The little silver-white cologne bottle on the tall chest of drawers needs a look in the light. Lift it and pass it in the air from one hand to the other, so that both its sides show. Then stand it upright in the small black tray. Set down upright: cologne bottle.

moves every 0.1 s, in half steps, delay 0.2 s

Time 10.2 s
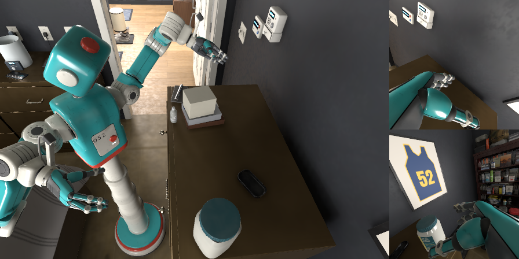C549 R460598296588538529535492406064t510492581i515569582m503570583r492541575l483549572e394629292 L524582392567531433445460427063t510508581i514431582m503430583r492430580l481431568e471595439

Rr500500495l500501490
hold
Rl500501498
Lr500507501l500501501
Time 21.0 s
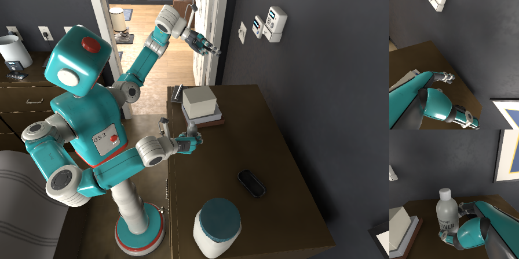C549 R505625353519550585598500479024t510515582i516548583m504549583r494528537l486528533e431622307 L519581403569512428451435442063t510508581i516431582m504430583r493474544l485475540e467602447

L468506509460510509500e506538512
L466504501460514509500e510540508
L462502495460518509500e516542504
L458500487462520509500e520536498
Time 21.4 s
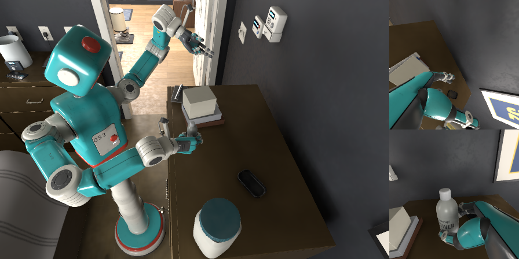C549 R505625353519550585598500479024t510515582i516548583m504549583r494528537l486528533e431622307 L514582406565495425454419465063t510508581i516431582m504430583r493474544l485475540e467611451

L454496479466524509500e524532494
Rm500492497r499501499 L449492473470528507500
L443488469474530505500e530516483
L445488461486532498500e532510479
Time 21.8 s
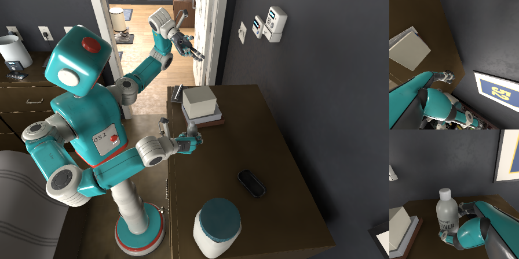C549 R505625353519550585598500479024t510515582i516548583m504549583r494528537l486528533e431622307 L506582404555477420457410496063t510508581i516431582m504430583r493474544l485475540e471618451

L473498451510532480500e530504477
L505510442531532461500e524502480
L523520438543530451500e520500480
L523526440545530449500e524500476
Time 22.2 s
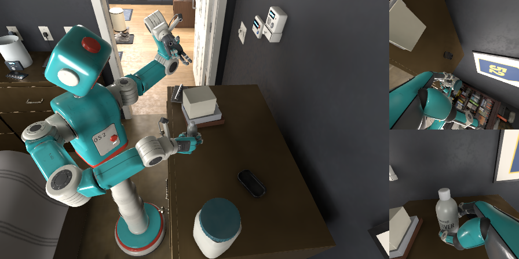C549 R505625353519550585598500479024t510515582i516548583m504549583r493529537l486528533e431622307 L496580395534469411455412513063t510508581i516431582m504430583r493474544l485475540e477621447

L517528442545530449500e522500476
L513532446543530449500e516498480
L511534448541528449500e510496484
L511536454539528451500e506492490
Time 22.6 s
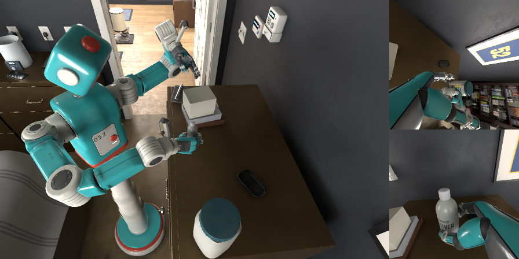C549 R505625353519550585598500479024t510515582i516548583m504549583r493529537l486528533e431621307 L501586382506493400427431501063t510508581i516431582m504430583r493474544l485475540e482621443

L509536460539526455500e504488490
L507536466537524457500e498484496
L507536470533524459500e500484494
L508534476531522465500e506490490
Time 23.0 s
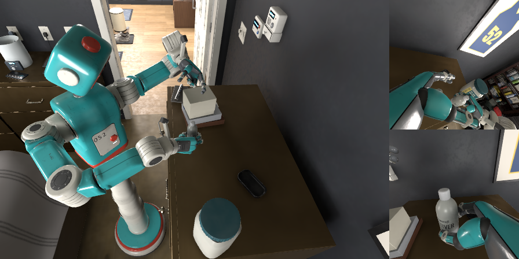C549 R505625353519550585598500479024t510515582i516548583m504549583r493529537l486528533e431621307 L504595372488523403408461502063t510508581i516431582m504430583r493474544l485475540e483619441

L506532480529520469500e504492494
L506528484525516471500e502492496
L504524490520514476500e502494496
L502520492518512482500e502494496
